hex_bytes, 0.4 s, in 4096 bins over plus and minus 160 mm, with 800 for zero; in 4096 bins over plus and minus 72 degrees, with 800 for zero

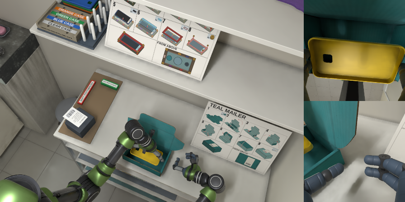R 222 1325 435, -30 47 83, 94 0 34, 34, tips 0 -26 129, 12 24 130, -12 25 130. L 35 1312 447, -2 100 1, 90 3 -43, 126, tips 0 89 136, 12 -85 140, -12 -84 140. Base. Camera 1407, 4 87 50, 100 -5 0

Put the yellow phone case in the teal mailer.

800800800800800800BB38008008008008008008008008008018039FF800800800000800800800800800800800800800800800800
